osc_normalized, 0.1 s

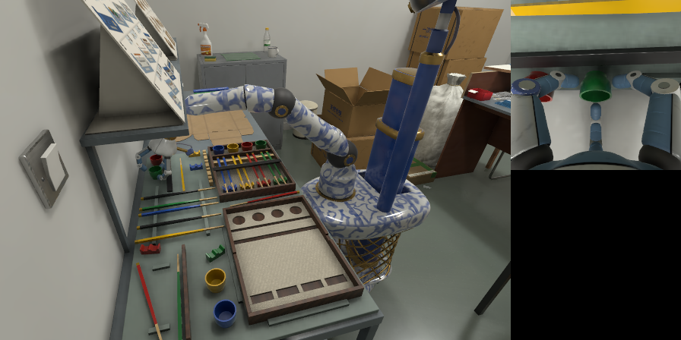R 745 -71 33, 44 -1 -90, 46 86 22, 53, tips 0 -35 136, 30 17 135, -30 17 135. Base. Camera 610 811 569, -21 -81 -54, -97 25 0

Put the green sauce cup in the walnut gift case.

[0.008, -0.001, -0.011, 0.007, 0.019, 0.008, 0.26, 0.000, 0.000, 0.000, 0.000, 0.000, 0.000, 0.000, 0.000, 0.000, 0.000, 0.000, 0.000]
